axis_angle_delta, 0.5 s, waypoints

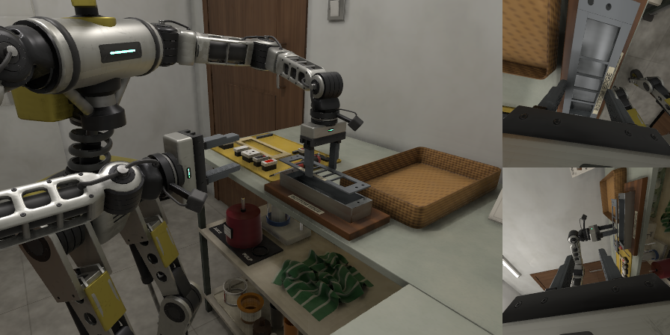R 357 -43 1029, 46 89 0, 0 0 -100, 46. L 470 256 899, 0 0 -100, -58 -81 0, 71. Base. Camera 611 -598 1246, -34 86 -37, 93 36 -2

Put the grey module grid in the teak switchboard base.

right position: 0.0 0.0 0.0
left position: 0.7 -1.4 -0.3; rotation: -0.31 -0.95 -0.09 0.3; gripper: 6.1
base: 0.0 0.0 0.0
